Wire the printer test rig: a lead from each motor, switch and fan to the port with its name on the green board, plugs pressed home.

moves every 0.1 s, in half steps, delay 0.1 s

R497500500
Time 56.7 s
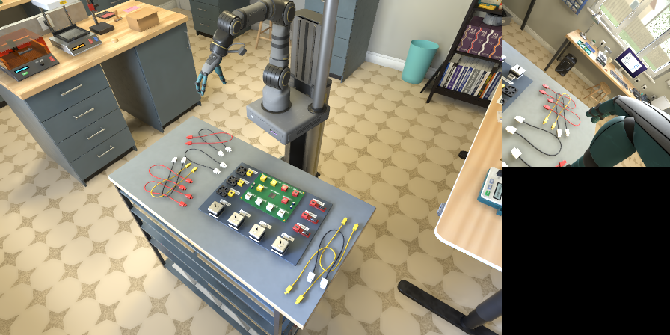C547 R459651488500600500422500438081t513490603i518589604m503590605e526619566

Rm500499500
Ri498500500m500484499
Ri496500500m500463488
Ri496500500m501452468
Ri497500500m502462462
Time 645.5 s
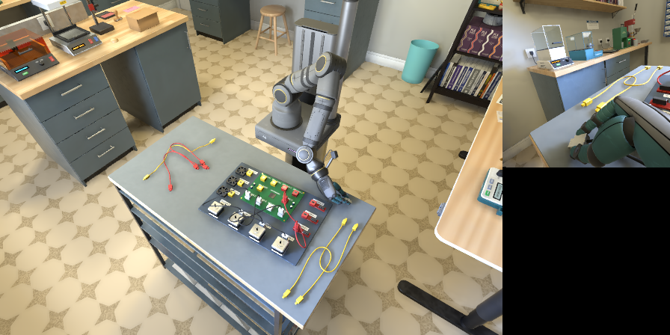C547 R574724410579559482478499402006t511525605i515550607m505538553e563640492

Rt501505499i500494498
Rt500499500i501500500
Ri501501500
Rt501499500i501502500
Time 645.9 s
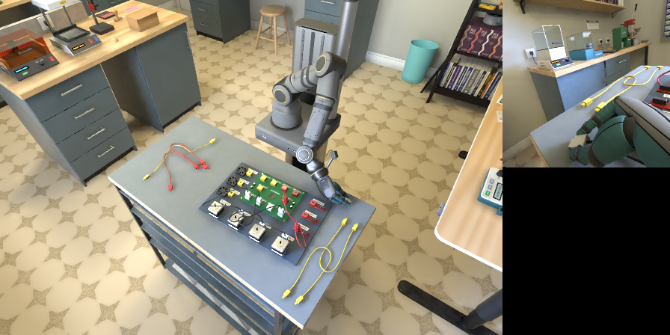C547 R574724410579559482478499402008t510524605i515551607m505538553e563640492

Rt501498500i500502500
Rt501496500i500505500
Rt501492499i498510498m500499504
Rt501492499i498510498m500500505
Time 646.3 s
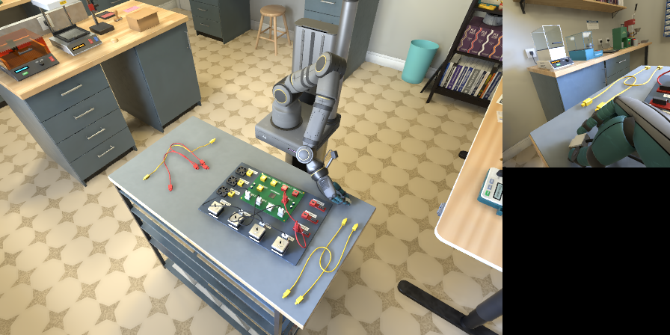C547 R574724410579559482478499402012t511521605i515554607m505538553e563640492

Rt501495499i498507498m500500505
Rt501500500i499503500m500500505
Ri499500500m500500504
Rm500499504
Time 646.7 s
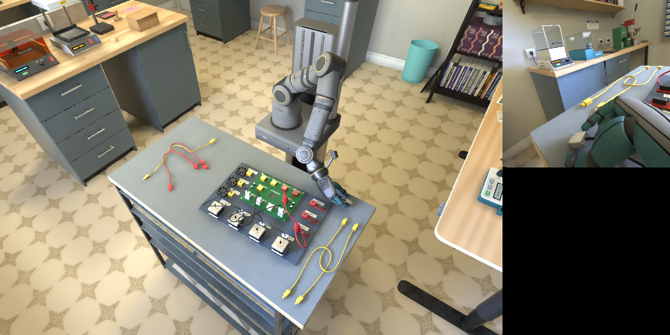C547 R574724410579559482478499402021t512516605i513563606m505537560e563640492

hold
R496494501
R490488503
R480480504
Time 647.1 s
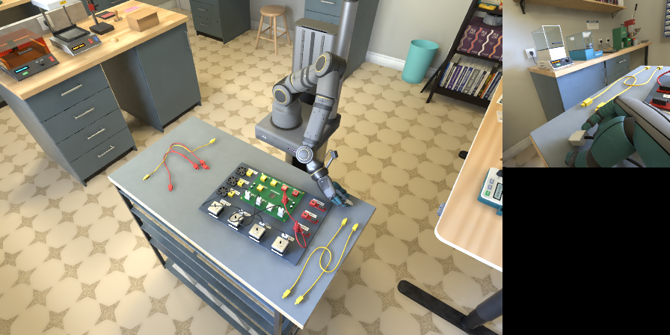C547 R574723411579559482478499402020t512517605i513562605m505536562e562640492

R465468508
R449456510
R440444512503500503500
R442438508503502507500
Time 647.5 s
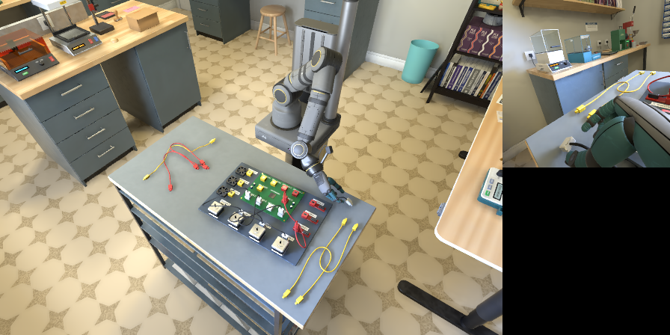C547 R568717412579559482478499403020t512517605i513562605m505536562e559636494

R459440500505502516500e468460546
R478448489506504526500
R493462482506506533500
R500476477508506535500
